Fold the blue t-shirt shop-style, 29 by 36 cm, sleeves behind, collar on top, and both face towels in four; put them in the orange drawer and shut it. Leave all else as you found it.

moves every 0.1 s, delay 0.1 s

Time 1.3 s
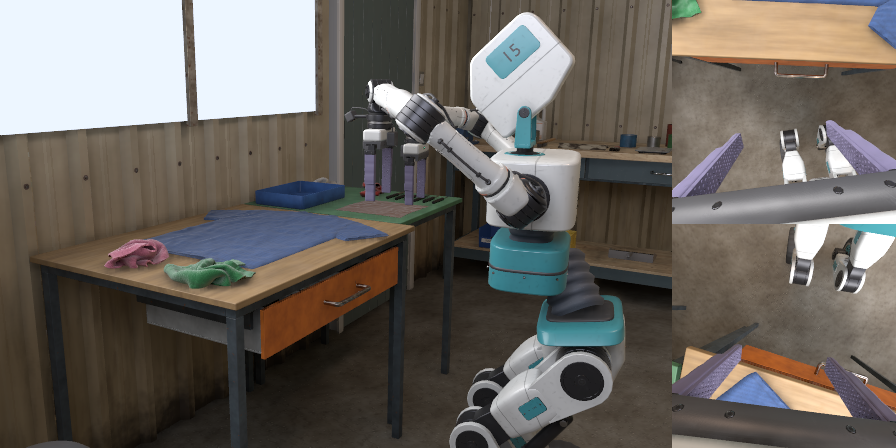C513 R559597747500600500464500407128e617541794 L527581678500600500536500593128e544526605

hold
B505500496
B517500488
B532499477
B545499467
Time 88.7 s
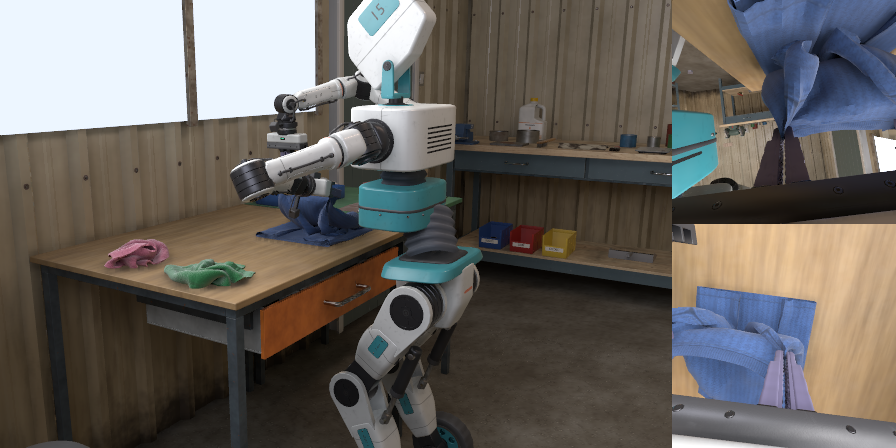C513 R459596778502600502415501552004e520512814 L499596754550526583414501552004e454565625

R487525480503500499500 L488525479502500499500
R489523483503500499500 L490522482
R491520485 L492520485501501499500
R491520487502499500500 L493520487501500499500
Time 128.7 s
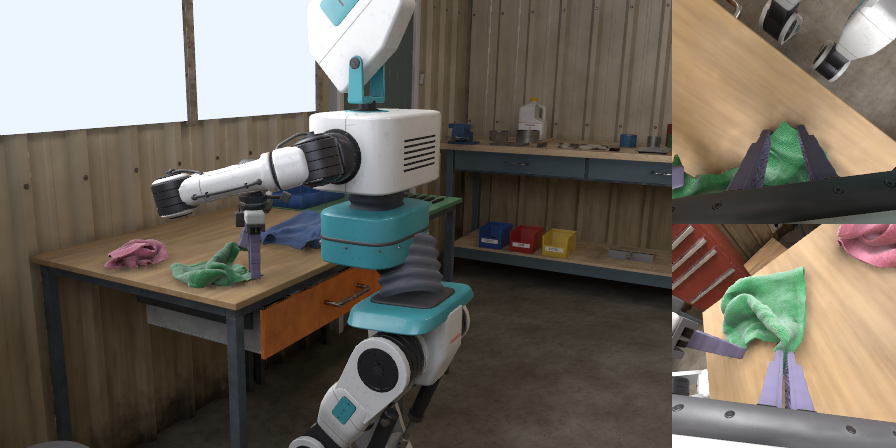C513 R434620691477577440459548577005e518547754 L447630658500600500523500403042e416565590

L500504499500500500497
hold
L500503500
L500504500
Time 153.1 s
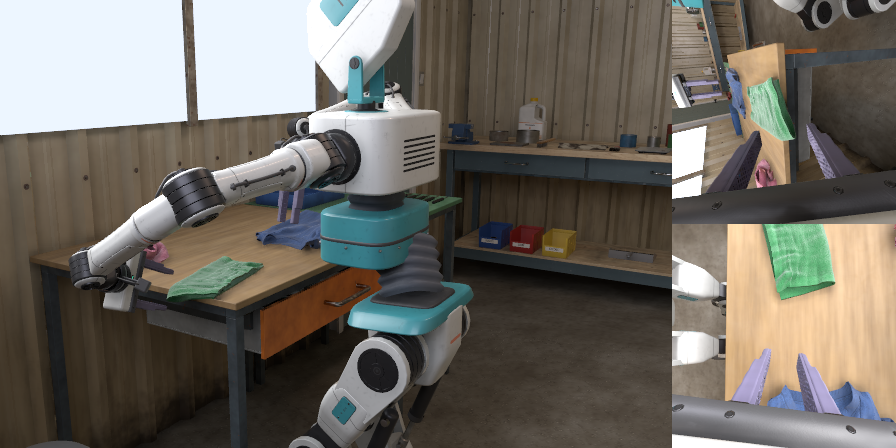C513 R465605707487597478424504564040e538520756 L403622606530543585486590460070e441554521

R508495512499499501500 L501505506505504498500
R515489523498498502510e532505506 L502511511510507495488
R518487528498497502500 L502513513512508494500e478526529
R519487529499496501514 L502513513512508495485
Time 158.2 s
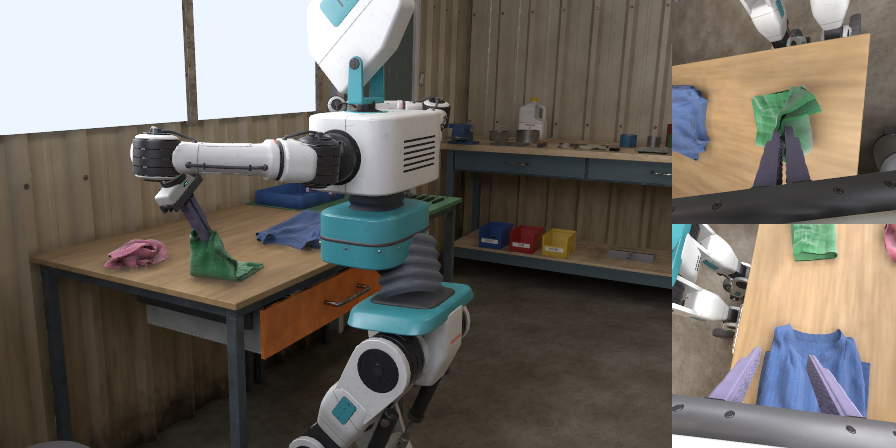C513 R487590740482594471414500552071e574533757 L420603655533590529469539413006e414538566

L508505526484500505500
L508506524484500505500
L507508522483500506500
L507512521483500506500
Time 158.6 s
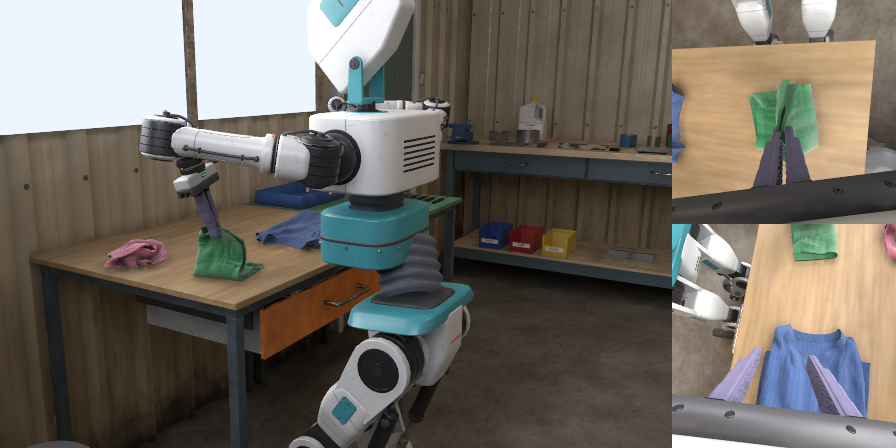C513 R487590740482594471414500552071e574533757 L424605666525597505467513406005e414533592

L506514520484500506500
L506515518484500505500
L505515515485500505500
L503515511486500505500
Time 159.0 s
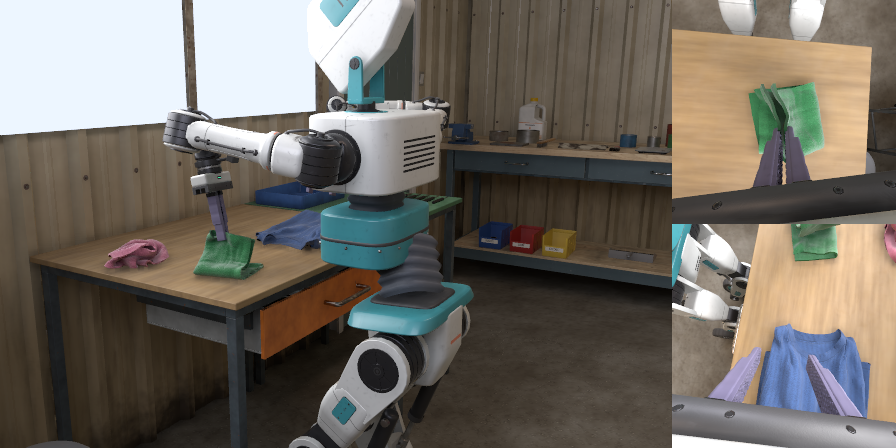C513 R487590740482594471414500552071e574533757 L426611674518596480467486407005e422535617

L502516509487500505500
L503516509488500505500
L503515506493500503500
L501514503
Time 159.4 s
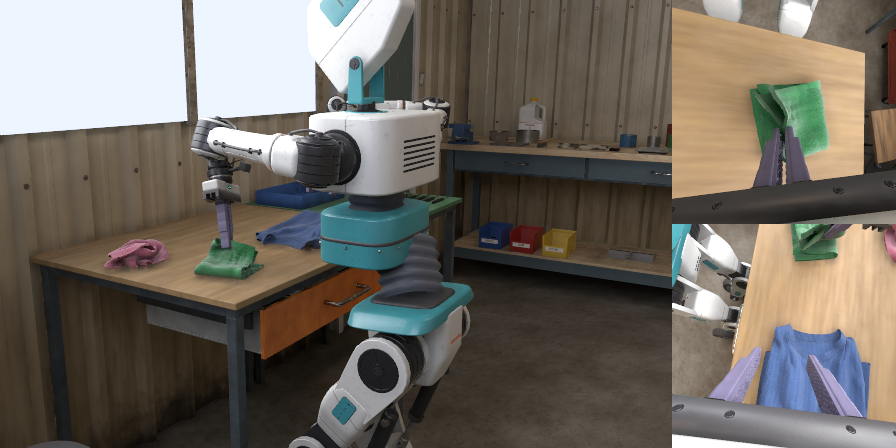C513 R487590740482594471414500552071e574533757 L428618679512592462469467411005e432541632

L499513502
L500513502500500500500
L501508501
hold
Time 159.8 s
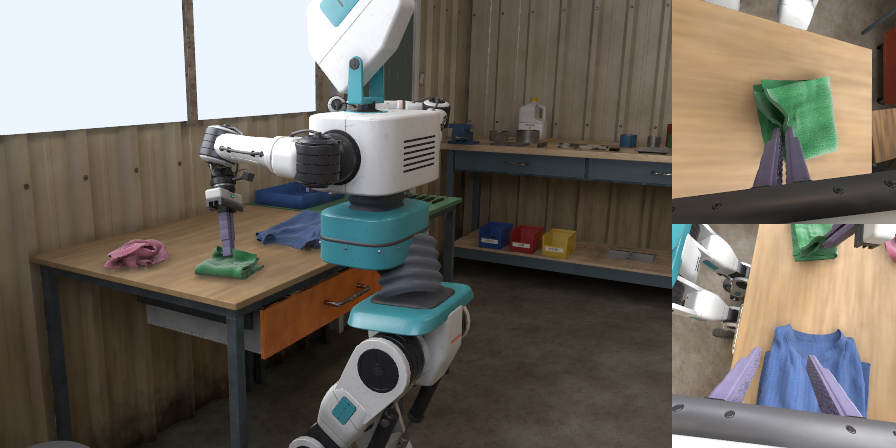C513 R487590740482594470414500552071e574533757 L428624679512592461469467411005e433545633

hold
hold
hold
L500500501500500500510
L500500502500500500512
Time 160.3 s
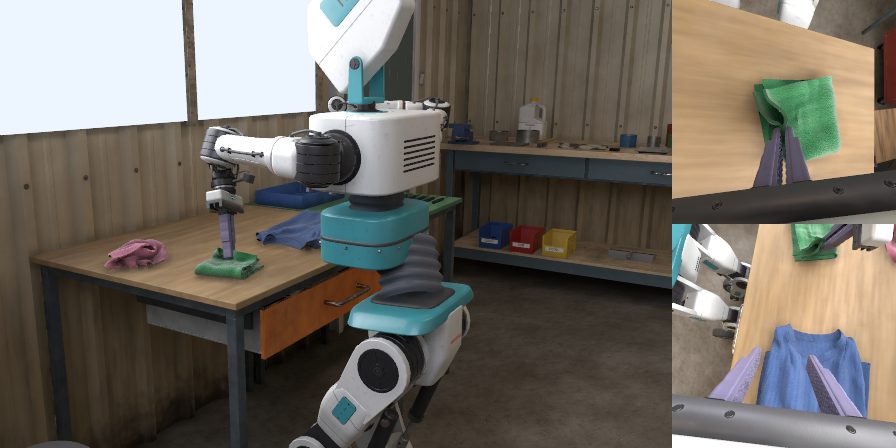C513 R487590740482594470414500552071e574533757 L428624680512592462469467411005e433544633

L501499503
L501499503499500500521
L501499503
L501500503501500500500
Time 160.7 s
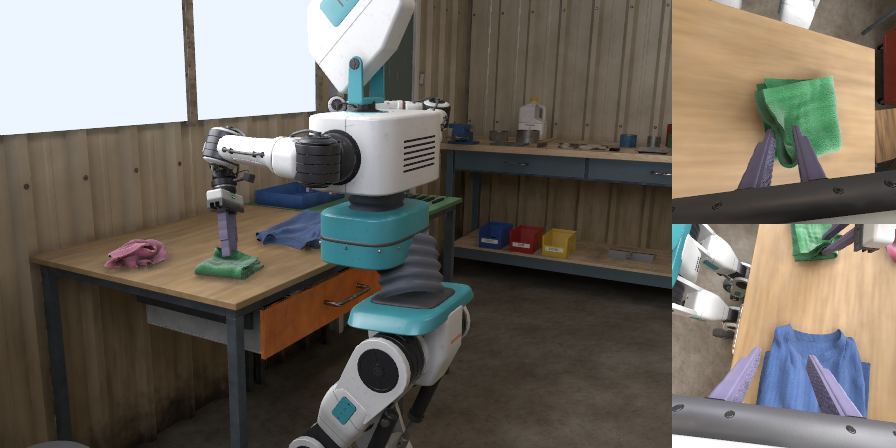C513 R487590740482594470414500552071e574533757 L428623681512591461469466411026e435545635

L501500507505500502500
L502500511509500503500
L502501513511499503500
L502501514512499503500
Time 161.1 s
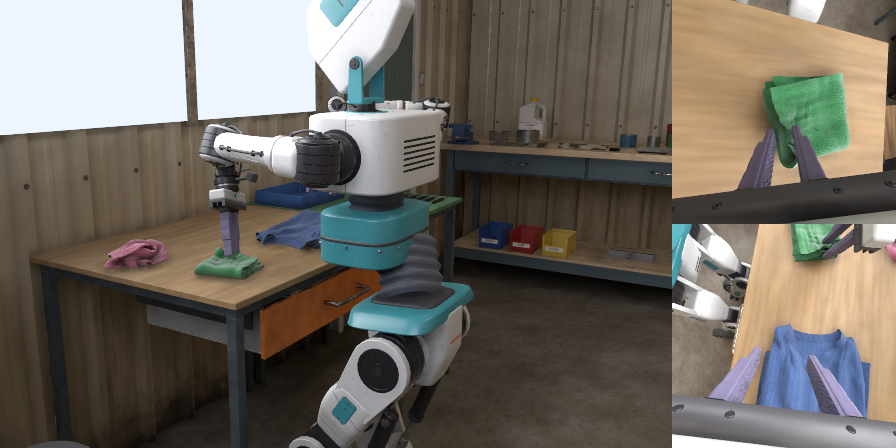C513 R487590740482594470414500552071e574533757 L429624685508596472470475408026e431542631

L503501514512499503500
L503498512511499503507
L501489508510499503500
L500480503509500503514
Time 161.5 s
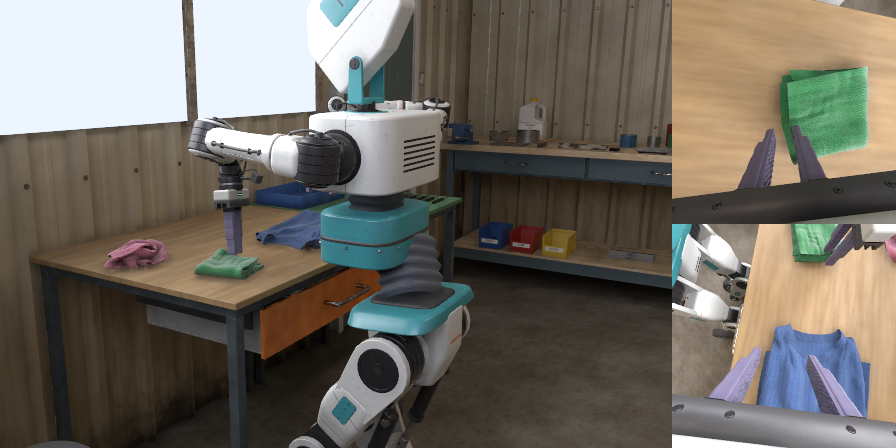C513 R487590740482594470414500552071e574533757 L430622690504599488472490404026e427538625

L500475500509500503500
L499476498508501503500
L491482492505507502500
L483487485503514502500e491489477
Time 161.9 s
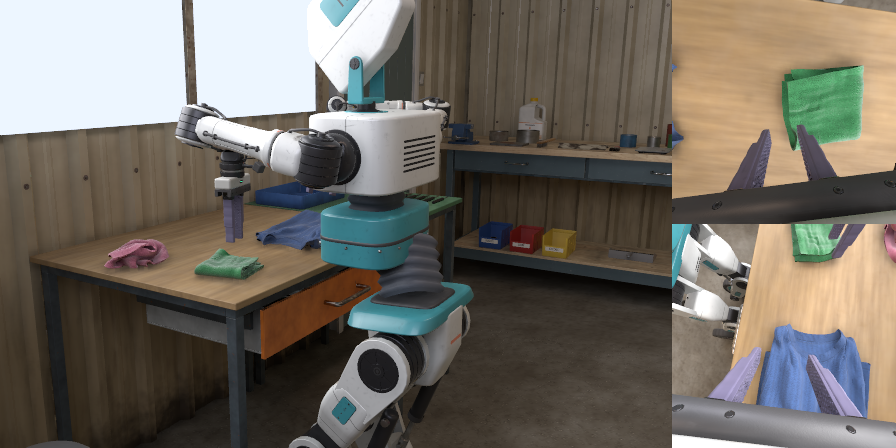C513 R487590740482594470414500552071e574533757 L428612689499600500468500405040e422530615

L479490482502517503500
L479490481502517503503
L479490482502517503500
L479490482502517503504
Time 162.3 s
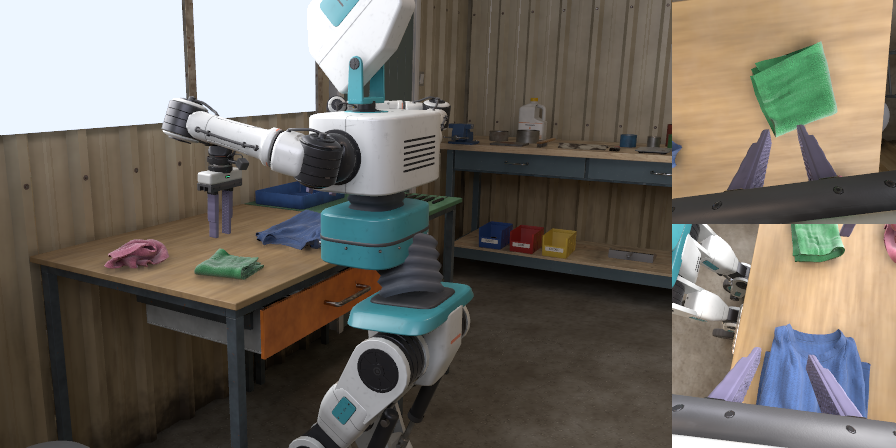C513 R487590740482594470414500552071e574533757 L419608681495600505445501417040e418527603

L480490482502516503500
L479490482502516503500
L479490482502517503500
L479490482502517503500
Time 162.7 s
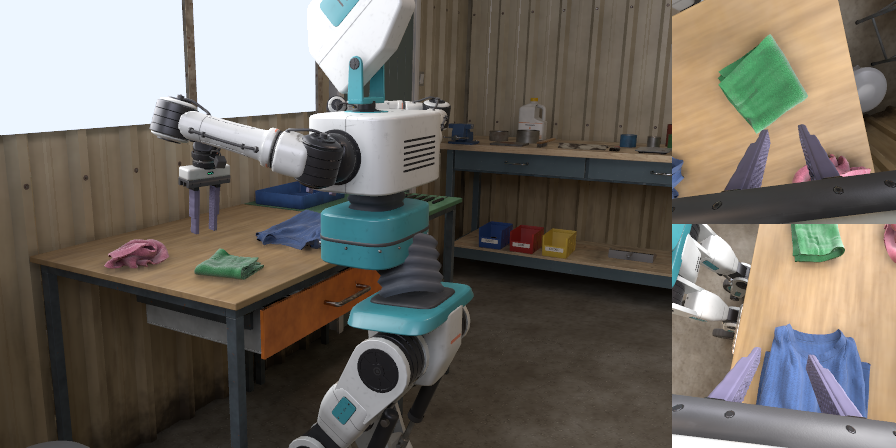C513 R487590740482594470414500552071e574533757 L410603673492599510425501434044e416526591

L479490482502517503500
L481490483502516502500
L488494489501509501500
L496498496500503501500
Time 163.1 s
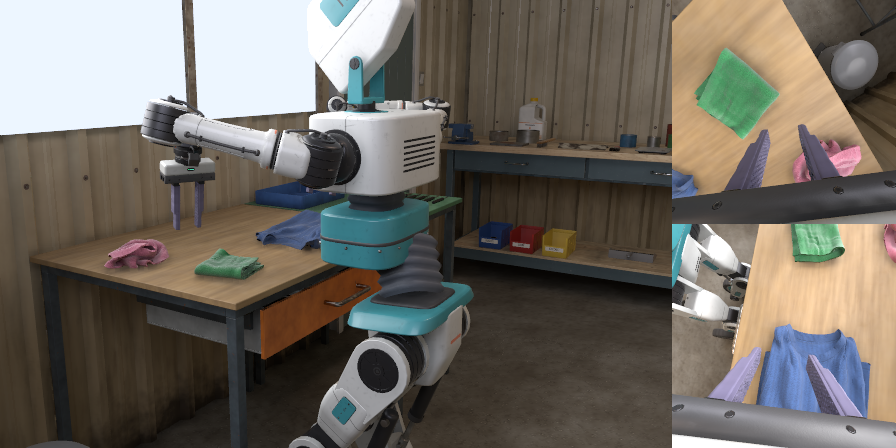C513 R487590740482594470414500552071e574533757 L402599666492598515413500451044e415527581

hold
hold
R491502489502493501500 L493500500499506502503
R482504479504486502497 L485500499499513504500
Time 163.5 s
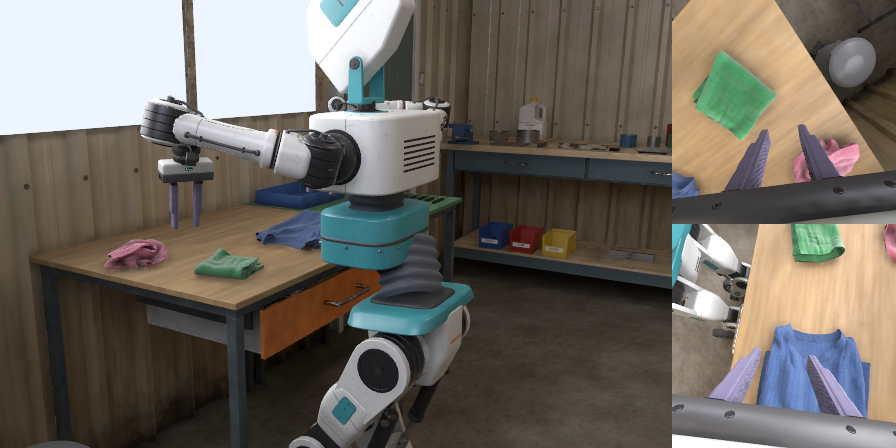C513 R486591739483594471412499548071e572532758 L401599666490598515411498455044e415527581

R479505474505484502500 L482500499500515505500
R479505474505484502500 L482500499500515505500
R480504475505484502500 L483499499499516505500
R479504475504485503500 L483499499499516505500
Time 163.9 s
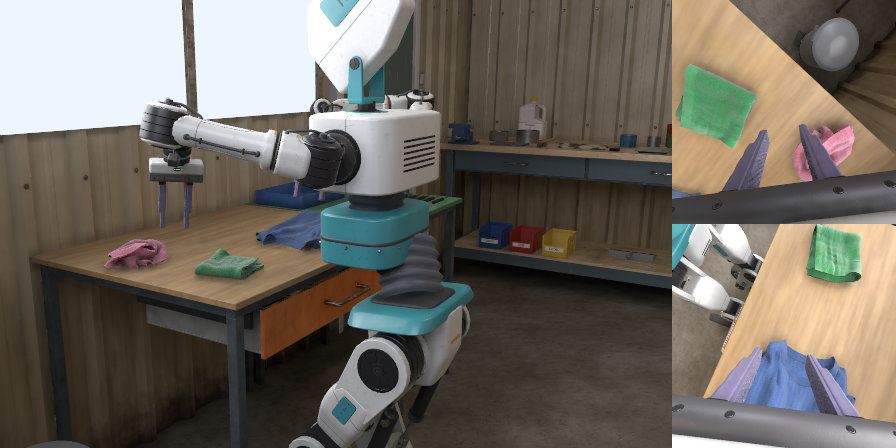C513 R477593727488596475403494525068e559525759 L393599665487598517403491478047e414528580

R479505475504485503500 L482499499499515505500
R480505475505484502500 L483499499500515505500e500499498
R479504475505484502500 L483499500500515505500
R479504475504485503497e467489492 L483499499499516506500
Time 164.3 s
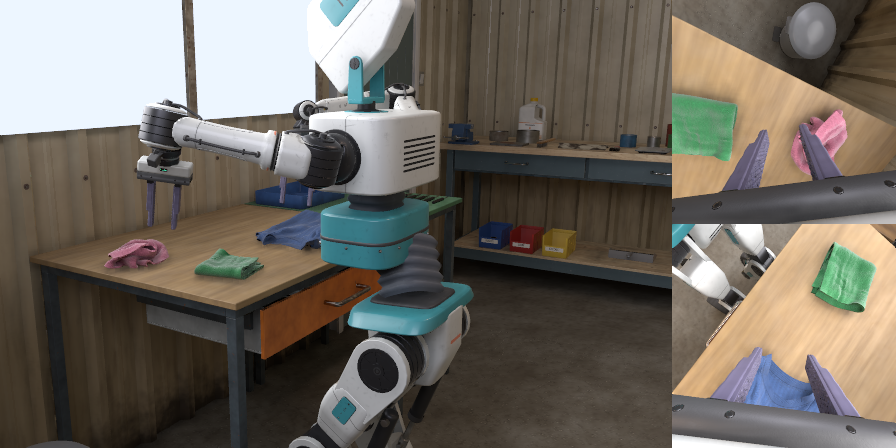C513 R467595716490597479400490500068e544521757 L386598665484597519401483501047e414529579

R479504475504485503500e468491491 L483500499499516506500
R480504475505484503500e467492489 L483499499500515505503
R480505475505484502500e466494488 L482499499500515505500
R480505475504485502500e466496486 L483499499499515505500
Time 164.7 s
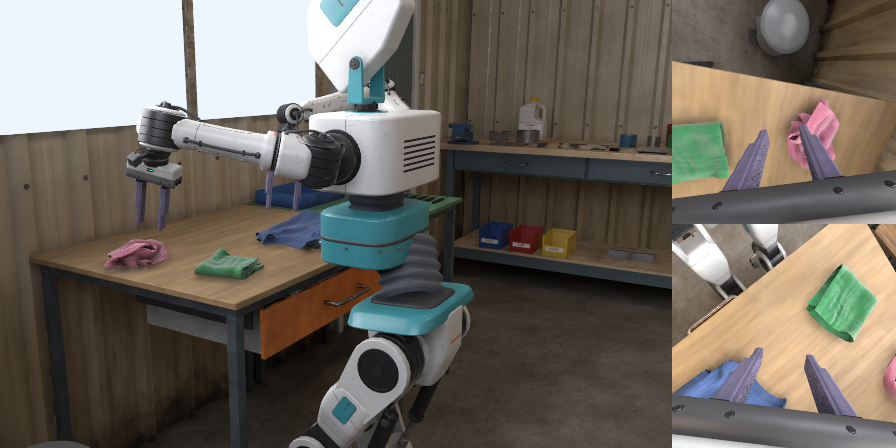C513 R458597705492598484404488475065e528517752 L378598664481596523406476524051e414530578

R481508477503485502500e469498486 L486500501499514505500
R484510480503485501500 L490501502498513504500
R485511481503485500500 L491500503498512504500
R485511480503485500500 L492500503498512505500
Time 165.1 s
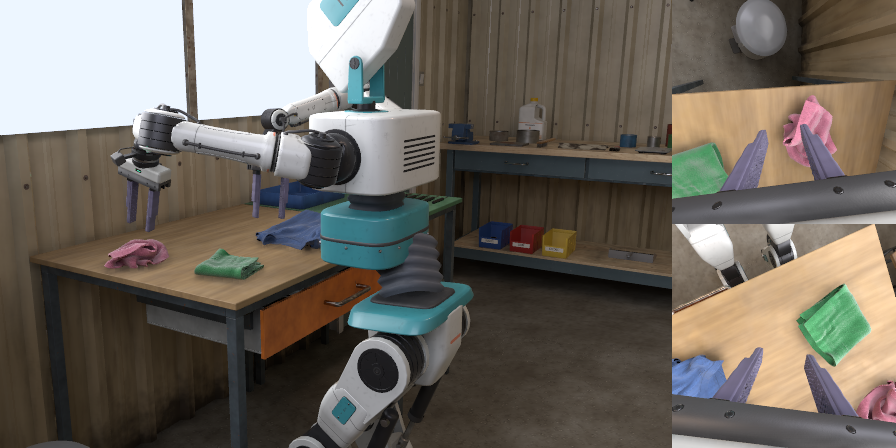C513 R451601695494599488412489453065e515517746 L373598665480595524415471544050e414531579

R485511480503485500500 L491501502498512505500
R485511480503484500500 L491501502499512504500
R484511480503484500500 L491501503499512504500
R484511480503485500500 L492501503498512504500
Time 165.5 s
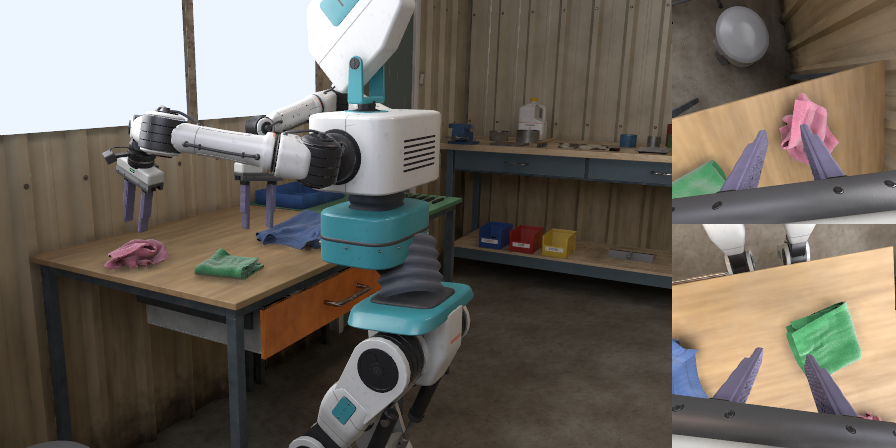C513 R444606686497600491426492433065e502520738 L369599666478594526427466559050e414532580

R485511480504485500500 L492501503498512504500
R485511481504485500500 L491501502498512504500
R485511480503485500500 L491501502498512505500
R485511480503485500500 L491501503498512505500
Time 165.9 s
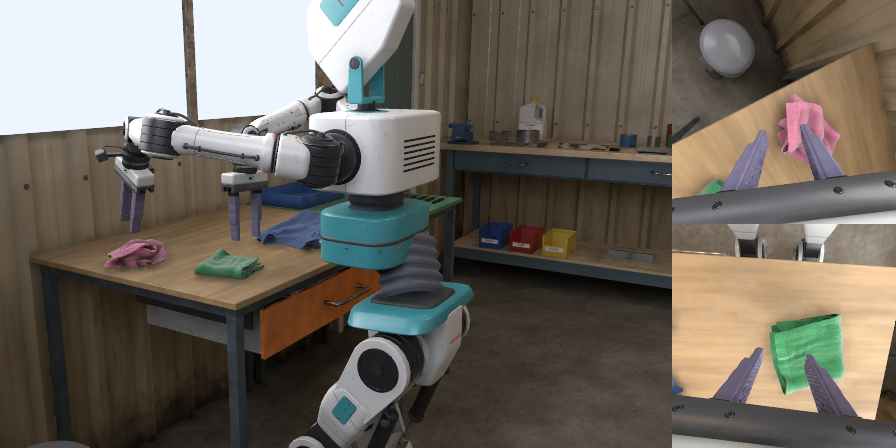C513 R437611677499600496444497417065e492524728 L365599667477593527442464573050e413534581

R485512481503484500500e482506475 L491500503499512504500
R485512482503485500500e484507476 L492500502499511504500
R491512488502490501500 L494501501499508503500
R496512495500495501500 L497502501499505502500
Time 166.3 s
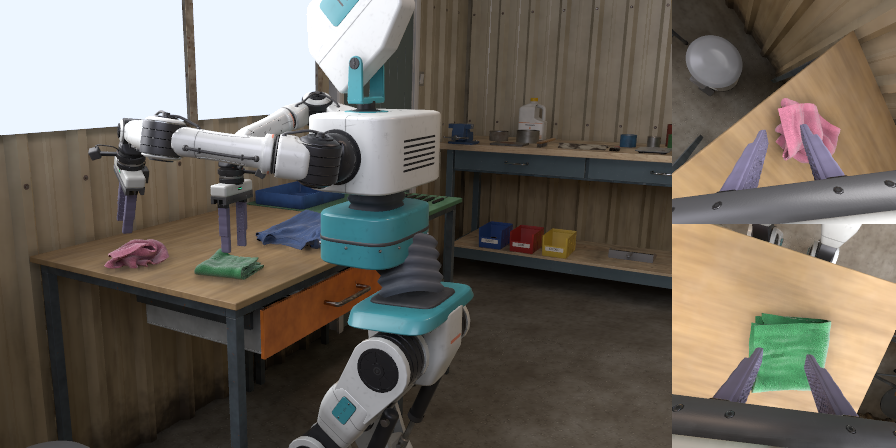C513 R432616670500600501462501407065e485528718 L361599668476593529456463582050e413535582

R499513499500497500500 L499502502499503501500
R499514499500498500500 L499502501499503501500
R499514498500497501500 L498502500499503501500
R499512498500497500500 L498502501499503501500
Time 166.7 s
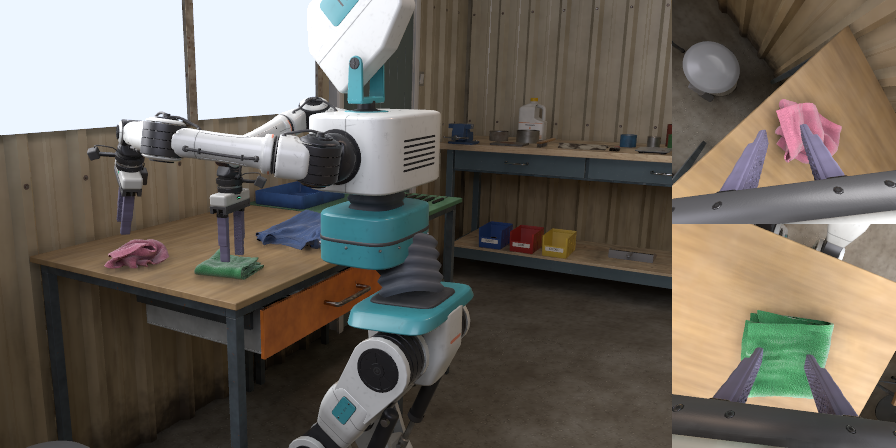C513 R431622669500600500467500406065e484531718 L361600669476593529461463585050e413535583

R500507499 L500501501499502501500
hold
hold
R500500500 L500500500
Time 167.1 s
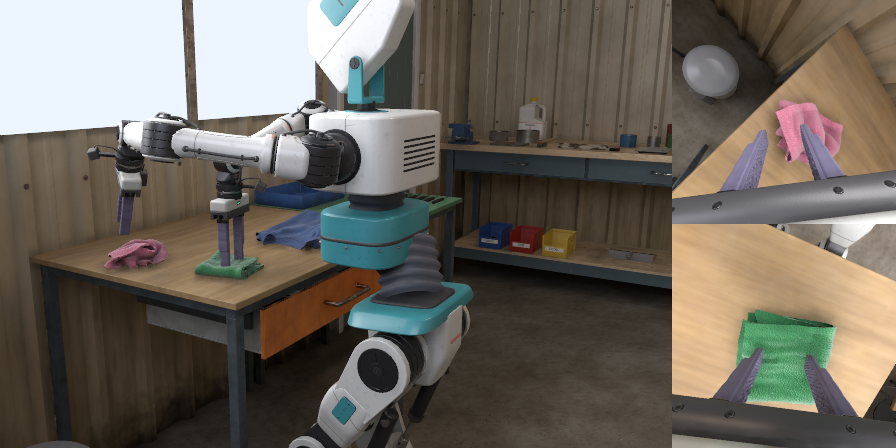C513 R431624669500600500468500405065e483532717 L361600669476593529463464586050e413535584

hold
R500501500
R500502500
R500503500
R500503500
R500503500
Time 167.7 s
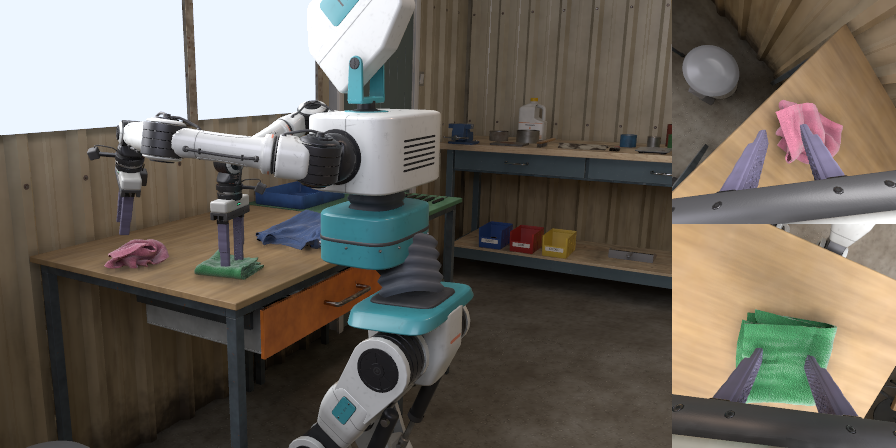C513 R431625669500600500468500405065e483533717 L361600669476593529463464586050e413535584

R500503500
hold
R500501500499500501500
R500502500
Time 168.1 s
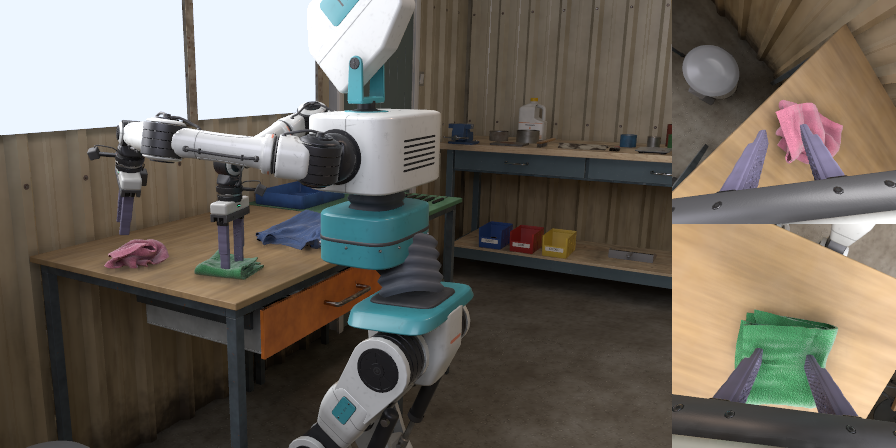C513 R431626669500600500468500405065e483533717 L361600669476593529463464586050e413535584

R500502500500500500500
hold
R501502500
R506502503500501500500
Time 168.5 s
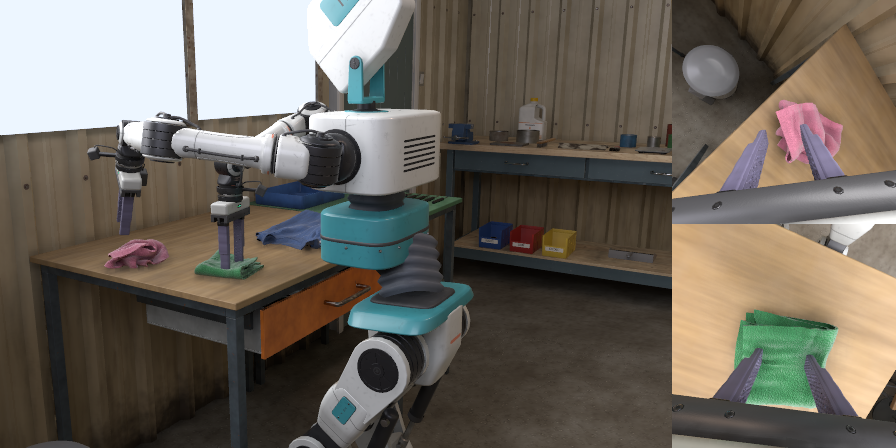C513 R431626669499600500468500405064e483534717 L361600669476593529463464586050e413535584

R513502506
R517502508500502500500
R518502509500502499500
R517502509500502499500
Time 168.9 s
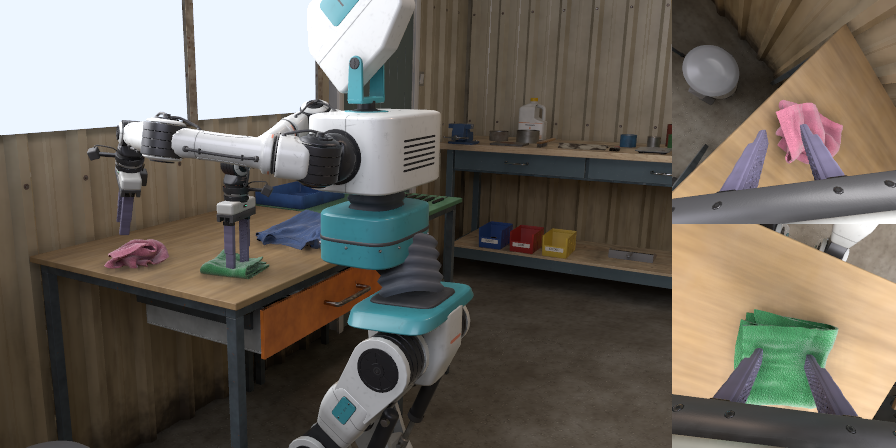C513 R436626671499600500466499406064e486532723 L361600669476593529463464586050e413535584

R517503509500502499500
R518503509500502499500
R518502509500502499500
R518502509500502499500
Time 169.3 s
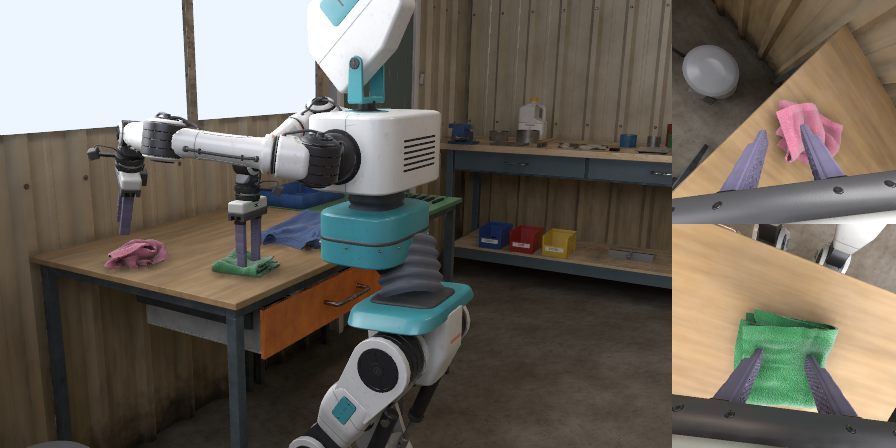C513 R443627675499600499463499407064e490530728 L361600669476593529463464586050e413535584

R517503509501502499500
R517503509501502499500
R518503509500502499500
R518503509500502499500
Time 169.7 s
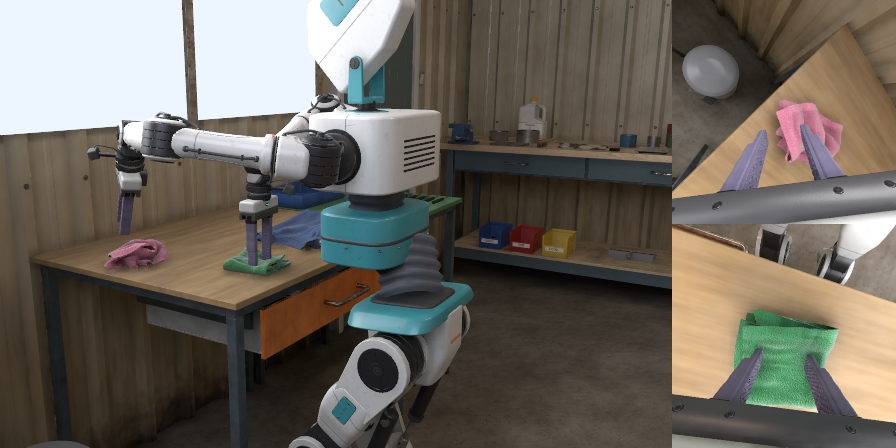C513 R450627678499600500460499408064e494528733 L361600669476593529463464586050e413535584

R518503509500502499500
R518503508500502499500
R518503509500502499500
R519503509501503499500
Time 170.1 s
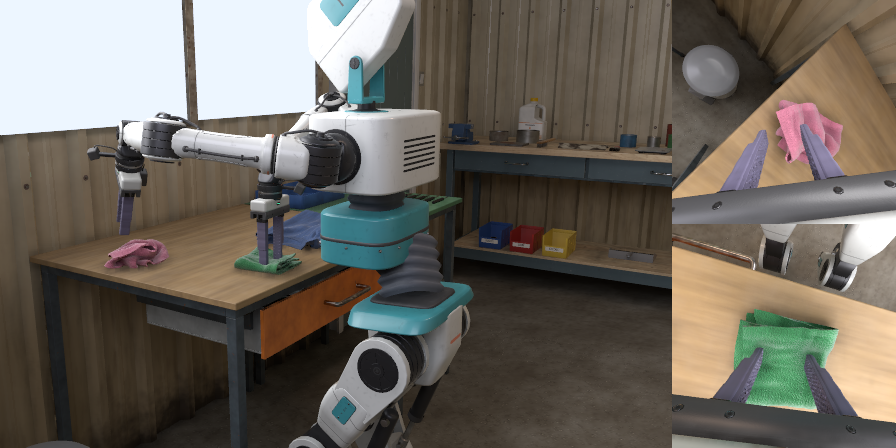C513 R457627682499600499458499409064e499527737 L361600669476593529463464586050e413535584

R519503509
R518503509500502499500
R518503509500502499500
R518503509500502499500
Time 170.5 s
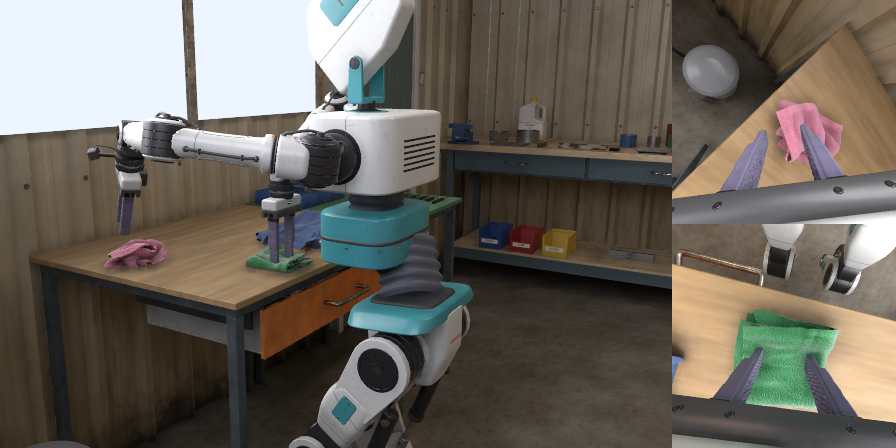C513 R464627685499600499455499411064e504526741 L361600669476593529463464586050e413535584

R518503509500502499500
R519503509500502499500
R519503509501502499500
R518503509501502499500
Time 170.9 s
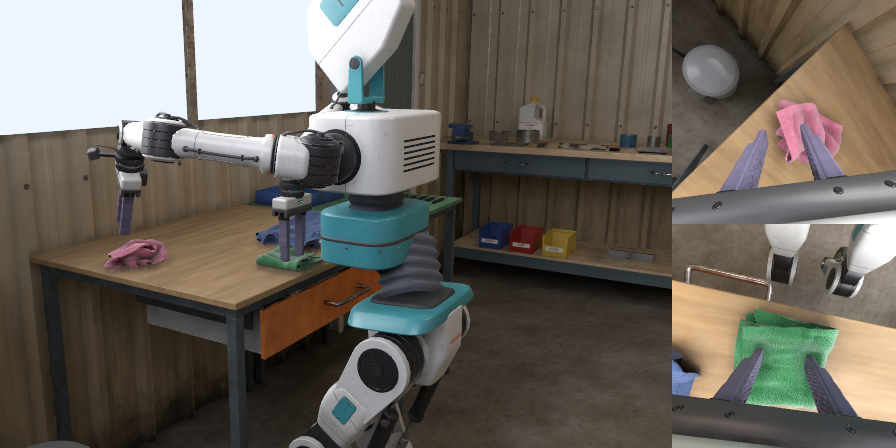C513 R471627689498600499452499412064e509525745 L361600669476593529463464586050e413535584

R518503509500502499500
R518503509500502499500
R517503508500502499500
R512503505
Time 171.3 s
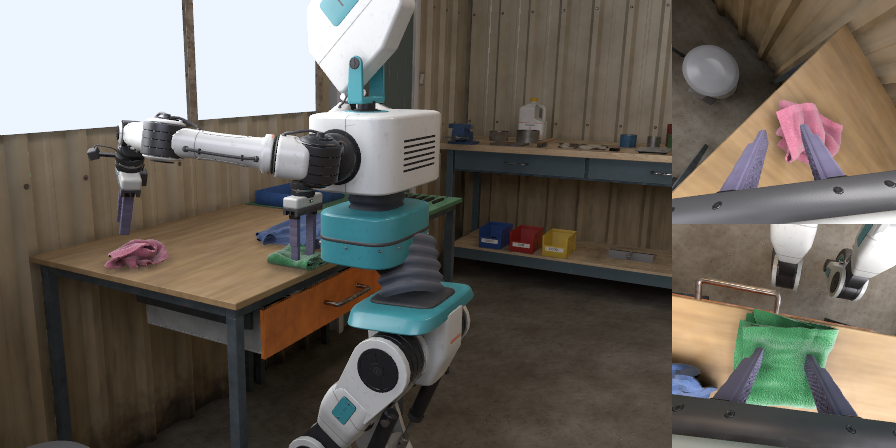C513 R478627692498600500450499413064e515525749 L361600669476593529463464586050e413535584

hold
hold
hold
R503491501500501498500
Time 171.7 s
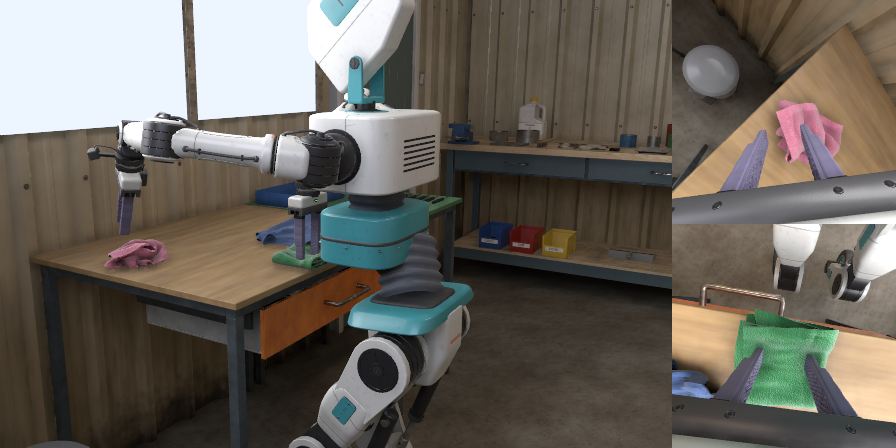C513 R480627693498600500449499414064e516525750 L361600669476593529463464586050e413535584

R504478501
R503472501501500498500
R501473501
R500483500
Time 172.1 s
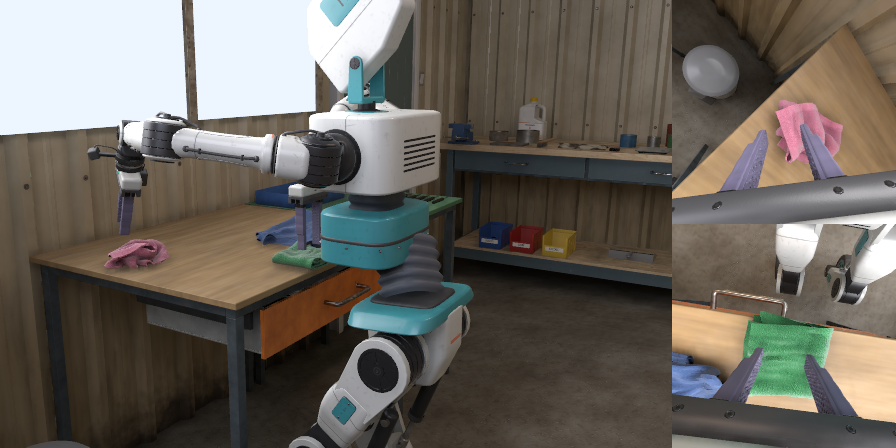C513 R481616693501600500449501414065e520520750 L361600669476593529463464586050e413535584

hold
hold
hold
hold
R498498501499502500500 L499501498503494497500
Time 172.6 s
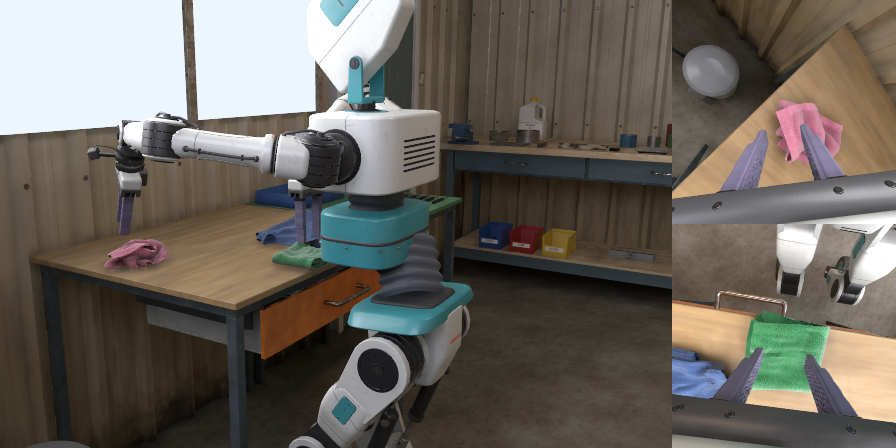C513 R481615693501600500449501414065e520519750 L361600669476593529463464586050e413535584

R496496501499504501500 L498502496506488494500
R495496501499505502500 L498502495506486492500
R495496501499504502500 L498501496506486492497
R495496501499504502500 L498501496507486493500
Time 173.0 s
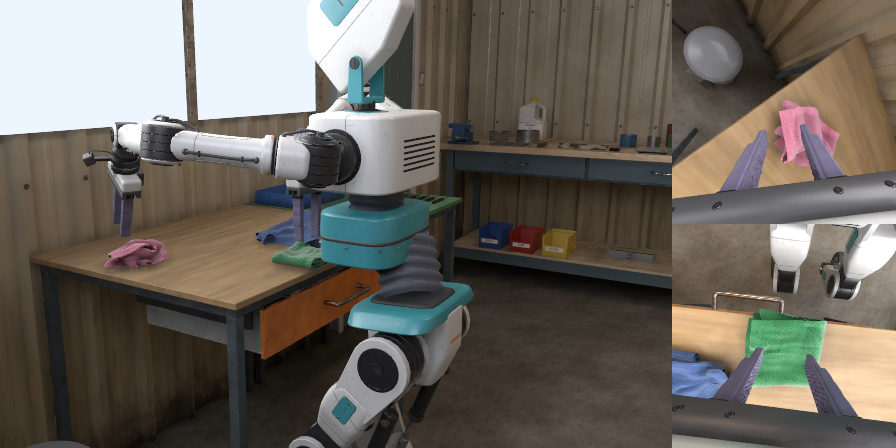C513 R479613694499600499444498417065e522519750 L360601667480592533443462573050e413537581

R495496501498504502500e506496501 L498501495507486493500
R495495501498504502500e506496501 L499502495506486493497
R496495502499504502500 L499502496506486493500
R496496501499504502500 L499502496506486493500
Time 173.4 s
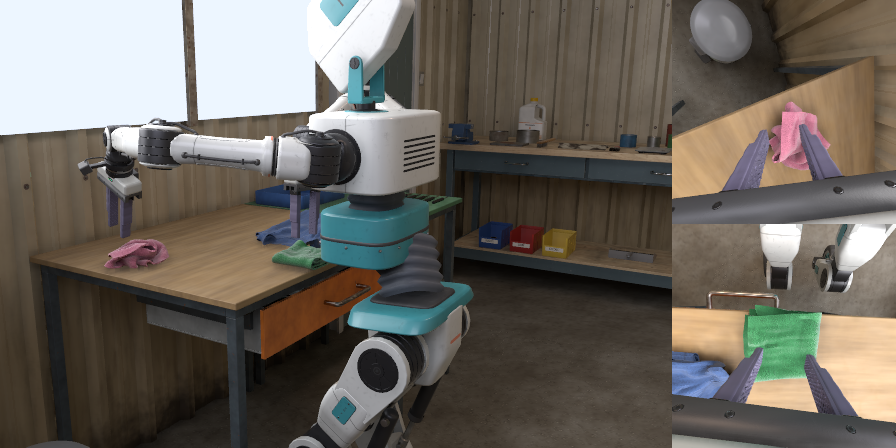C513 R477611694496600496438495421065e524517751 L359602665482591537425463555047e413538577

R495496501499504502497 L498501495506486492500
R495496501499504501500 L499501496507486492500
R495496501498504501500 L499502496507486493500
R495496501498504502500 L498502495506486493500
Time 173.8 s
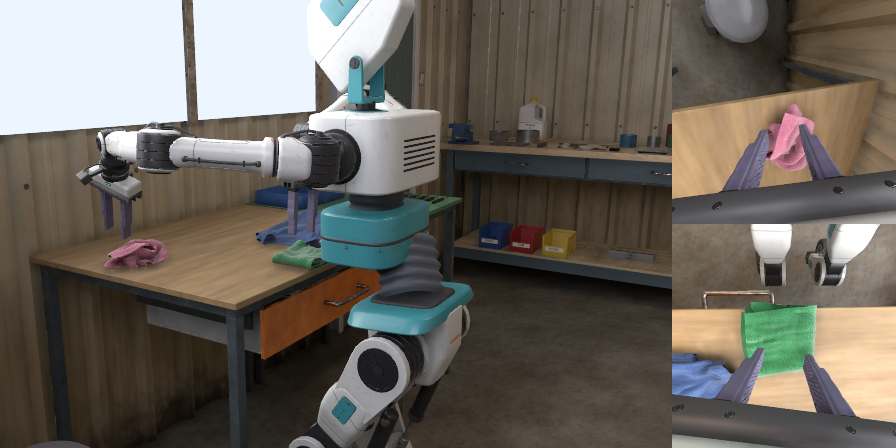C513 R475609695493600495434492425062e526518752 L359603663484589543411468533047e413540573

R495495501499504502500 L498501495506486493500
R496495501499504502500 L499501496506486493500
R496496501499504502500 L499502496506486493497
R495496501499504502500 L498502495506486493500e502499490
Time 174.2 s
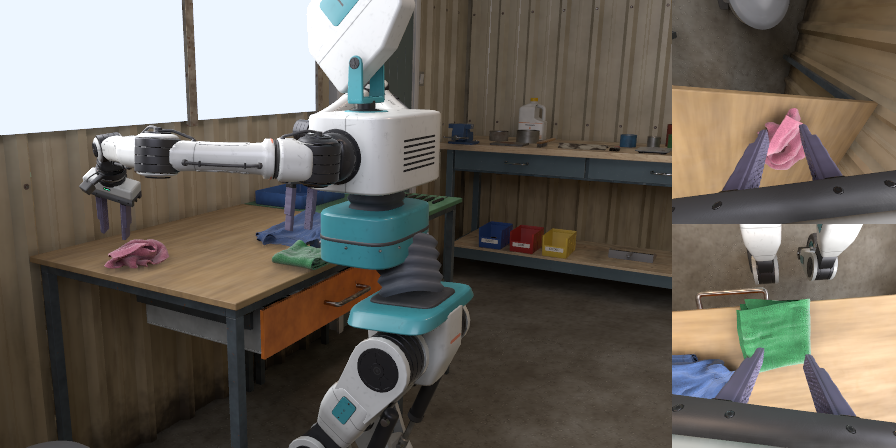C513 R473607695490599493430488430062e528517752 L358603661483587547403476510047e414542569

R495496501499504502500 L498501496507486493500
R496496501498504501500 L498501495507486492500
R496495501498504501500 L499502495506486492500
R495496501499504502500 L499502496506486493500
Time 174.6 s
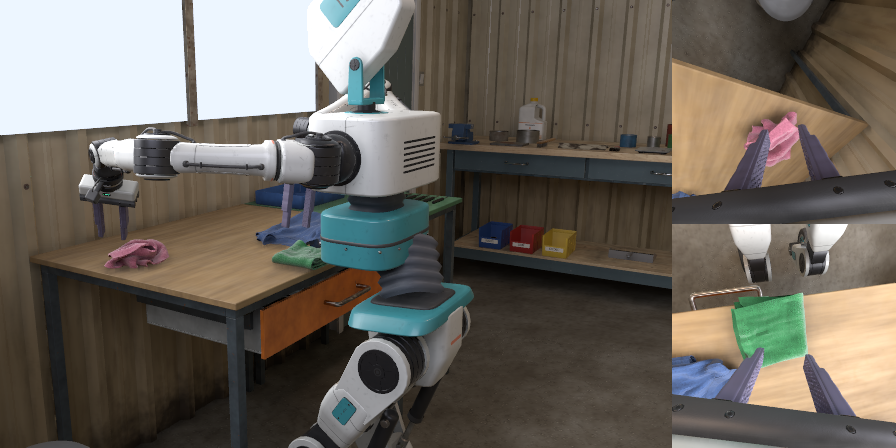C513 R471605695487599492426485435062e530518753 L357604659482584552402488486044e414542564

R495496501499504502500 L499502496506487493500
R495497500499505502500 L498503497507489491500
R495497500499505502500 L498505500507490488500
R495497499499504501500 L498506501507491487500
